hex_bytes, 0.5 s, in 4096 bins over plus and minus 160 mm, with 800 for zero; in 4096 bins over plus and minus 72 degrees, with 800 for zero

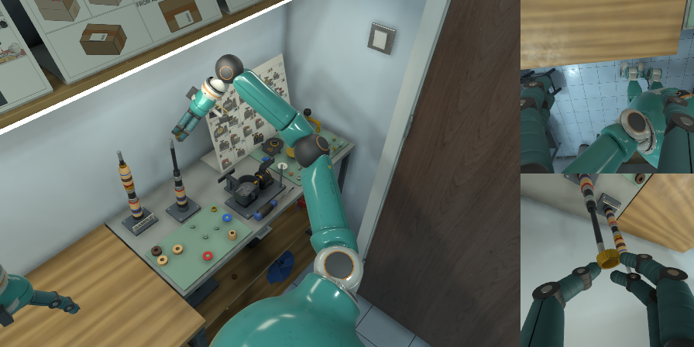R -217 715 901, -62 78 -9, -10 -18 -98, 16, tips 0 -16 145, 12 22 147, -12 11 144. L -376 662 296, 0 100 0, 77 0 64, 126, tips 0 75 145, 12 -74 147, -12 -74 147. Base. Camera 1058, 1 70 72, 100 -1 0

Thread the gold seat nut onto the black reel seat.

6D87EE8D0800800800FDC800800800800800800800800800800800800800800800000800800800800800800800800800800800800
